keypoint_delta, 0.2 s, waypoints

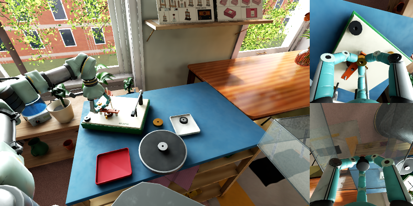R 455 234 119, 0 100 0, -91 0 41, 15, tips 0 -13 144, 14 10 144, -13 10 145. L -283 457 529, 0 100 0, -85 0 53, 20, tips 0 18 132, 16 -9 132, -16 -9 132. Base. Head 24 38. Camera 536, 0 62 79, 100 0 0

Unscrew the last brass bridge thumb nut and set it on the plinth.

R500498500524500489475500511t503528480i453476437m546477447 L500499500500501507501501493t500502500i501499500m499499500 B500500500
